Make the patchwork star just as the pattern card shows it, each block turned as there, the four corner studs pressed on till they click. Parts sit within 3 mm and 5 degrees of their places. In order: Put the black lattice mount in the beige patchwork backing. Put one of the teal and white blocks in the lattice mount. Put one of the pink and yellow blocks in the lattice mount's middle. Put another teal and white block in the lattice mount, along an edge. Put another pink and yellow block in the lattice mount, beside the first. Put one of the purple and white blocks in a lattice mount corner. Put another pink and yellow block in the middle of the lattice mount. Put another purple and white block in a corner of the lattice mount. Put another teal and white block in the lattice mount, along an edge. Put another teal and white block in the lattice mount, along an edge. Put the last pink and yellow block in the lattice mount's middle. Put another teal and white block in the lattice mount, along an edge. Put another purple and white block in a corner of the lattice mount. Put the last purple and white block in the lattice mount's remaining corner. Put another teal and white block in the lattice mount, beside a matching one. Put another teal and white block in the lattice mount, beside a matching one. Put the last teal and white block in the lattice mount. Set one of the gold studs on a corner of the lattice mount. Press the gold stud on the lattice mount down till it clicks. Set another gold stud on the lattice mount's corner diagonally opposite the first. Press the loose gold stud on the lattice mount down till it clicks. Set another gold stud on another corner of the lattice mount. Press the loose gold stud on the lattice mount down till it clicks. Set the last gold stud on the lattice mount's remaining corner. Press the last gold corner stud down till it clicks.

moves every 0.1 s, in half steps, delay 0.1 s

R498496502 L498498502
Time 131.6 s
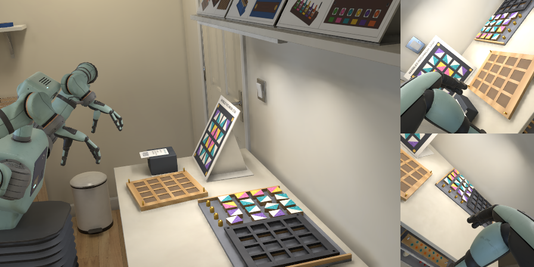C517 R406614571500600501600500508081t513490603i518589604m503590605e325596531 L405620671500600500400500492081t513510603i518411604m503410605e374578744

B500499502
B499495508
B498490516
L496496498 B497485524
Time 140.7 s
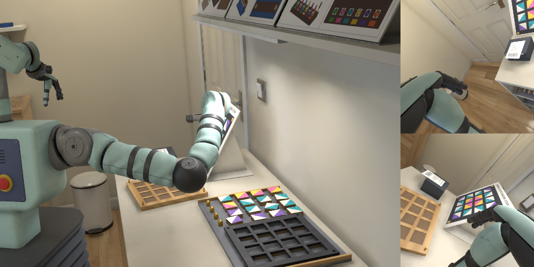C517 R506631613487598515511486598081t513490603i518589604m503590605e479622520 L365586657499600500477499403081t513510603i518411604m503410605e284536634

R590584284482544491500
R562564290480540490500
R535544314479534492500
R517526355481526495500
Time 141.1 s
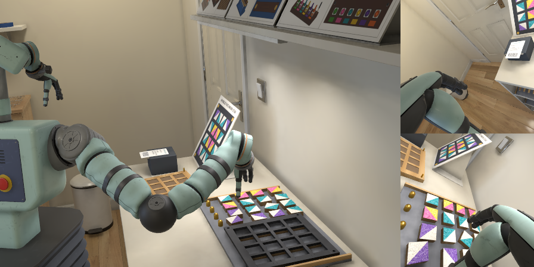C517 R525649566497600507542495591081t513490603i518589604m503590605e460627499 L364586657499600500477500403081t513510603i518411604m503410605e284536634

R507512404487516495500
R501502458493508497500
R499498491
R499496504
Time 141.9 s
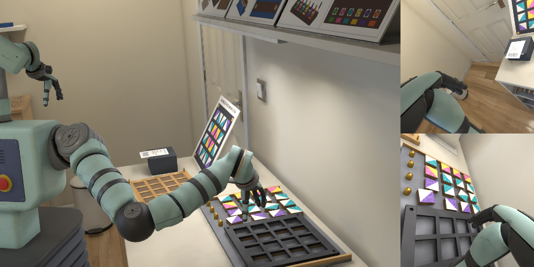C517 R526652548500600499552501586081t513490603i518589604m503590605e455626494 L364586657499600500477500403081t513510603i518411604m503410605e284536635

R496494500
R496492500
hold
hold
hold
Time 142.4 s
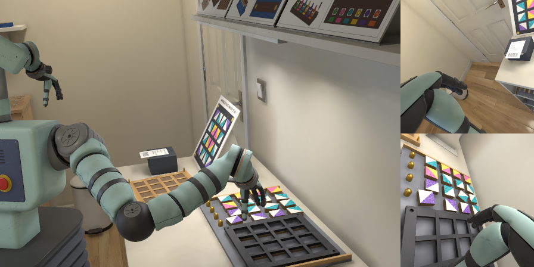C517 R526651548500600499552501586081t513490603i518589604m503590605e455626494 L364586657499600500477500403081t513510603i518411604m503410605e284536635

Re501506503 L496500499
L496508499
R498494499e502508501 L497514501e501514503
Re504508500 L497520501e501522503
Re504510500 L497528501e500530504
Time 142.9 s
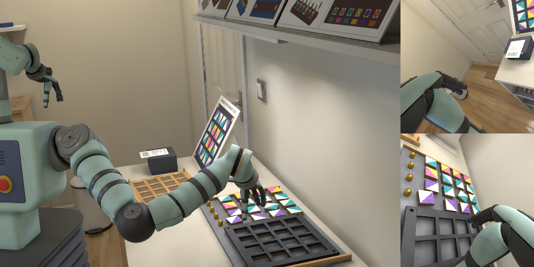C517 R526651548500600499552501586081t513490603i518589604m503590605e455628494 L364589658499600500477500403081t513510603i518411604m503410605e284539635

Re504510500 L498530499e502532507
Re504510501 L498532499e502536507
Re504510501 L498534499e501538509
Re503510503 L496536499e501540509
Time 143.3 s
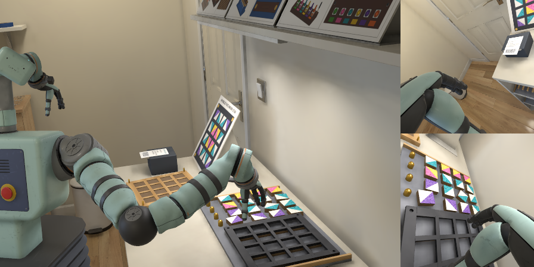C517 R526651548500600499552501586081t513490603i518589604m503590605e456630495 L364597658499600500477499403081t513510603i518411604m503410605e284547637

Re503510503 L496536499e501540509
Re502512505 L497536497e501540509
R496498499e502512505 L497532497e502536507
Re502510507 L497528497e502532507
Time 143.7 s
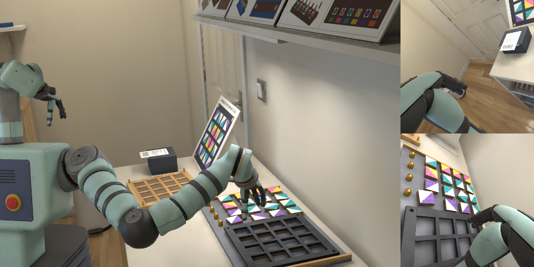C517 R526651548500600499552501586081t513490603i518589604m503590605e456632496 L364606658499600500477500403081t513510603i518411604m503410605e284556639

Re502508505 L497522497e502526505
Re502506505 L497516497e501520503
L497510497e501514503
R498498499 L497504497e500506500
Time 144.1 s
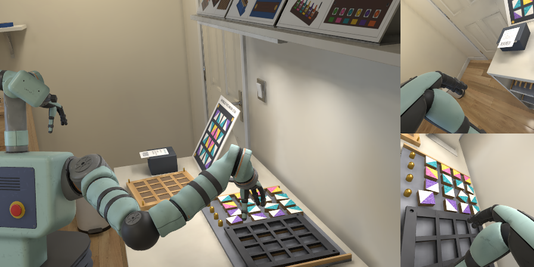C517 R526651548500600499552501586081t513490603i518589604m503590605e456633497 L364611658499600500477500403081t513510603i518411604m503410605e284561640

L497500497
L497498497
hold
hold
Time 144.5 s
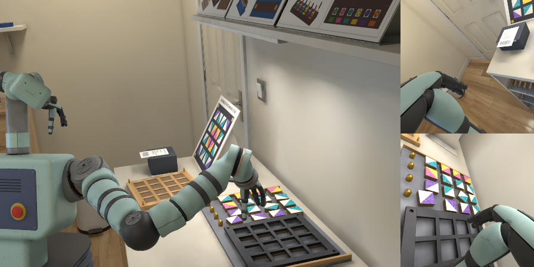C517 R526651548500600499552501586081t513490603i518589604m503590605e457634497 L364611657499600500477500403081t513510603i518411604m503410605e284561639

hold
R517506496t500505501i500495501m500495500
R540518492t500510501i500490501m500489500
R566538490503500499500t500511501i500488501m500488500
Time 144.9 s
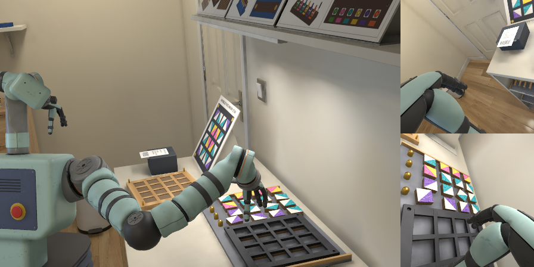C517 R531653548499600499552501586077t513494604i518583605m503585605e459635499 L364611657499600500477500403081t513510603i518411604m503410605e284561639

R582554490t500512500i500488500m500488500
R566550490t500512500i500489500m500488500
R542536493t500504500i500498500m500498500
R519516497t501517498i500490499m500493499
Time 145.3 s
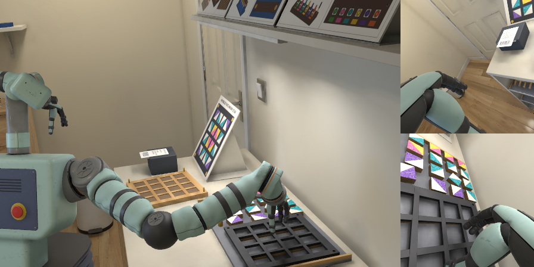C517 R545664546499600500551500586051t513507605i518571606m503571605e468639507 L365611657499600500477500403081t513510603i518411604m503410605e284561639

Rt500503500i500497500m500497500
Rt500513498i500491499m500494499
Rt499496500i500502500m500499500
hold
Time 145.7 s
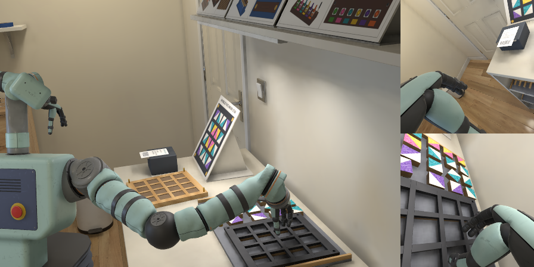C517 R546665546500600500551500586036t513517604i518564605m504567605e468640507 L364611657499600500477500403081t513510603i518411604m503410605e284561639

Rt500493501m500501501
R499498497
hold
R499496497
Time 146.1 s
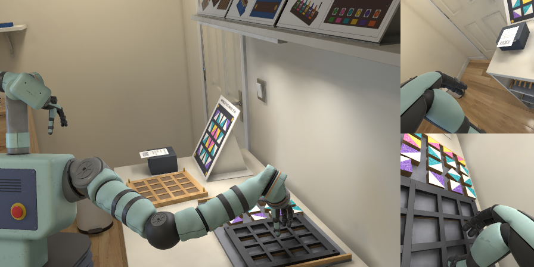C517 R546665546500600500552500586045t513510605i518568605m503568606e468640507 L364611657499600500477500403081t513510603i518411604m503410605e284561639

hold
hold
R486502503
R475508507
R481512503
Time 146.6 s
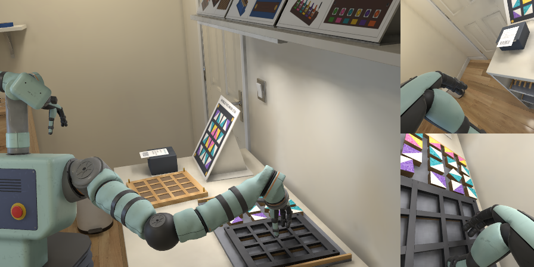C517 R544666547500600500552500586045t513510605i518568605m503568606e466641506 L364612657499600500477500403081t513510603i518411604m503410605e284561639

R492518499
R498524499
R498524499
R498518499
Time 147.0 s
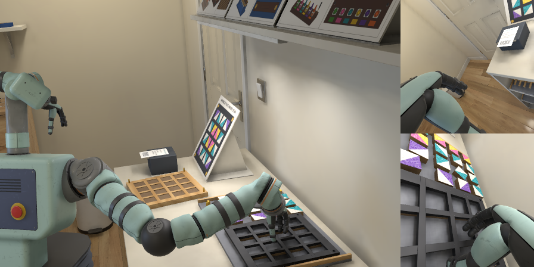C517 R543672547500600500552500586045t513510605i518568605m503568606e465644506 L364611657499600500477500403081t513510603i518411604m503410605e284561639

R498510499
R496502499
R496498499
hold
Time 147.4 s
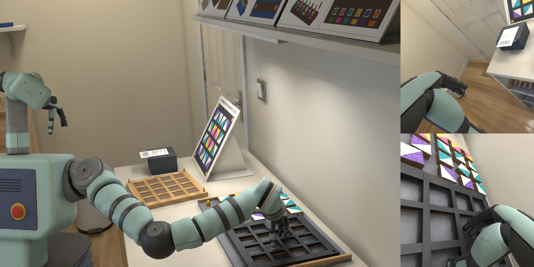C517 R543674547500600500552500586045t513510605i518568605m503568606e465646506 L364611657499600500477500403081t513510603i518411604m503410605e284561639

hold
Rt500506500i500495500m500495500
hold
Rt500506500i500495500m500494500
Rt500505500i500495500m500494500
Rt500504500i500495500m500499500
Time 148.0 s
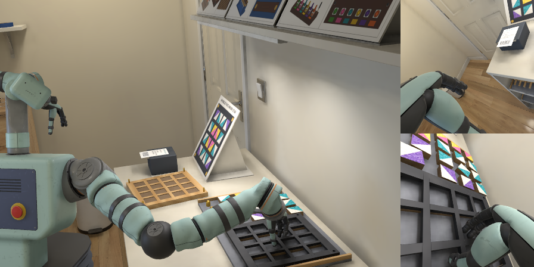C517 R543674547500600500552500586034t513516605i518563605m504563606e465646506 L364612657499600500477500403081t513510603i518411604m503410605e284561639

Rt500504500i500495500
Rt500505500i500495500
Rt500505500i500495500
Rt500505500i500501500
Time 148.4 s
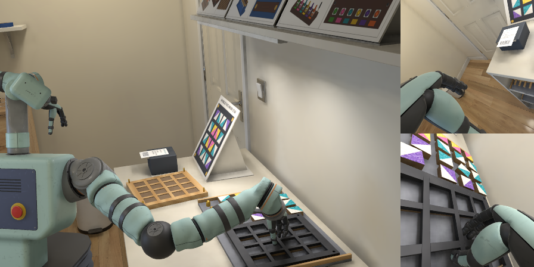C517 R543674547500600500552500586026t513521605i518557605m504562606e465646506 L364611657499600500477500403081t513510603i518411604m503410605e284561639

Rt500505500i500502500
Rt500506498i500495499m500497499
Rt501510497i500490498m500495499
R498490499t501510496m500494498
R499476497t501513496i500491497
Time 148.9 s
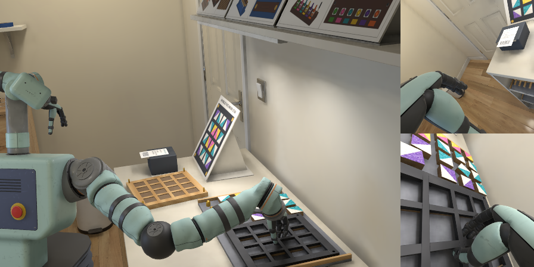C517 R543673547500600500552500586021t513524604i518555605m504561605e465645506 L364612657499600500477500403081t513510603i518411604m503410605e284561639

R493466501t501515495i500490497m500494498
R485464511m500495499e500488496
R470464533t501517494i499490497m500494498e494494493
R450466560500498500500t501519493i499488496m500493498
